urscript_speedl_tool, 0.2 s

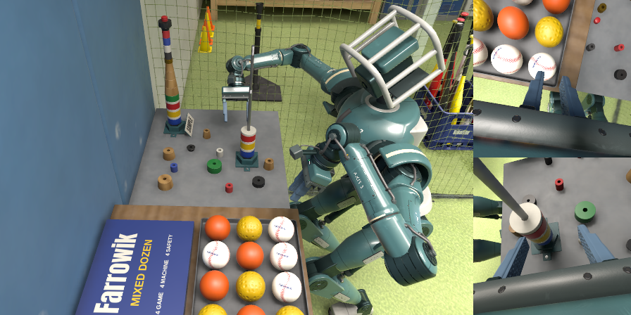R 23 866 1211, 4 71 -70, -100 1 -5, 74. L 170 736 705, -42 91 1, 1 0 100, 24. Base. Camera 1030, 2 66 75, 100 -2 0

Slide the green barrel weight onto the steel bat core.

speedl(in_tool([-0.016, 0.161, 0.090, 0.03, 0.01, -0.02]), a=5) # right
rq_move(83) # right
speedl(in_tool([0.000, 0.000, 0.000, 0.00, 0.00, 0.00]), a=5) # left
rq_move(198) # left
set_base([0.000, 0.000, 0.00])
